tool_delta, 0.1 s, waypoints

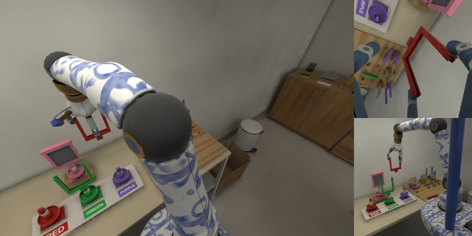R -324 384 432, -18 95 26, -55 -32 77, 115, tips 0 -65 146, 58 32 146, -58 32 146. Base. Camera 1618, 0 65 76, 100 0 0

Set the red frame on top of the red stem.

R634471458501501500485t500500500i487499501m513499501 B501500500
